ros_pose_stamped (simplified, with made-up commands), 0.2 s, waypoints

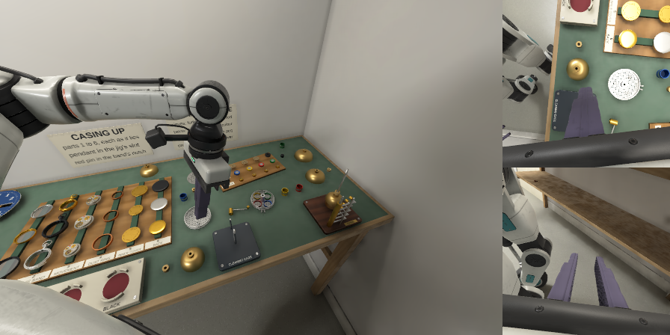R 244 -161 702, 13 88 -46, 99 -14 0, 30. L 351 238 1005, -20 15 -97, 58 81 0, 0. Base. Camera 150 31 1361, 72 28 -64, 36 -93 0
right_pose: {position: {x: 0.2437, y: -0.1607, z: 0.7022}, orientation: {x: -0.645, y: -0.559, z: -0.395, w: 0.340}}
right_gripper: {position: 0.0299}
left_pose: {position: {x: 0.3507, y: 0.2382, z: 1.0055}, orientation: {x: -0.305, y: -0.944, z: -0.040, w: 0.118}}
left_gripper: {position: 0.0000}
base: {forward: 0.0000, left: 0.0000, turn_left: 0.000}

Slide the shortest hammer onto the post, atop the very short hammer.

right_pose: {position: {x: 0.2436, y: -0.1608, z: 0.7022}, orientation: {x: -0.645, y: -0.559, z: -0.395, w: 0.341}}
left_pose: {position: {x: 0.3833, y: 0.2308, z: 0.9967}, orientation: {x: -0.132, y: -0.988, z: -0.013, w: 0.074}}
left_gripper: {position: 0.0320}
base: {forward: 0.0002, left: -0.0001, turn_left: 0.000}
